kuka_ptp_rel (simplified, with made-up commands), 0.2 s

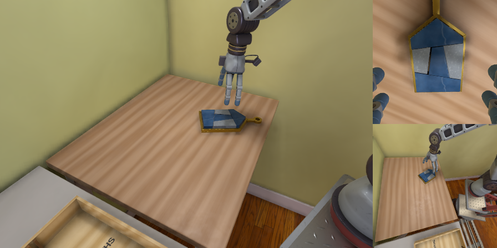R joints 8 25 105 4 48 -154, 833 -64 142, 4 4 -100, -81 59 -1, 126, tips 18 -70 147, 18 74 146, -18 71 147, -18 -71 147. Torso joints 355. Camera 355 519 550, 62 -50 -61, -62 -78 1

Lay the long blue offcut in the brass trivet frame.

PTP_REL {A1 1.74, A2 -2.15, A3 0.31, A4 -1.94, A5 2.79, A6 -0.44}
